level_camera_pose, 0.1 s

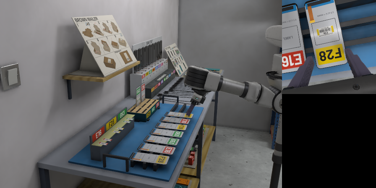R 269 565 1560, -37 92 13, 31 -1 95, 65. Camera 632, 0 28 96, 100 1 0
R567641640463592513531499595065

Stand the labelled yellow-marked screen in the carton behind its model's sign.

R570642639454587515531500595078
